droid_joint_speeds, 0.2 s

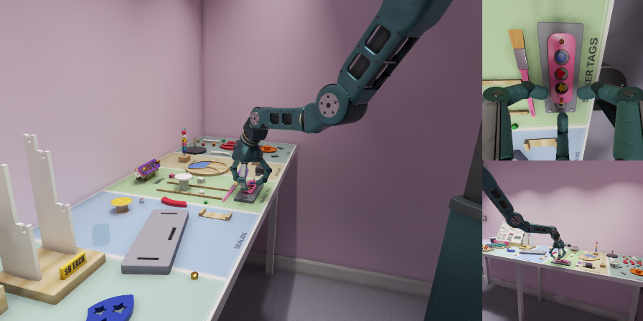R joints -13 25 57 4 -45 171, 560 107 33, -4 -5 -100, -94 -33 5, 48, tips 0 -32 137, 28 16 136, -28 16 137. Torso joints 797. Base. Camera -314 556 428, 86 -41 -30, -43 -90 3

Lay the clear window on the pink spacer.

[0.01, -0.04, 0.22, 0.00, -0.19, 0.00, 0.68, 0.000, 0.000, 0.000, 0.000, 0.000, 0.000, 0.000, 0.000, 0.000, 0.000, 0.000, 0.000, 0.00]
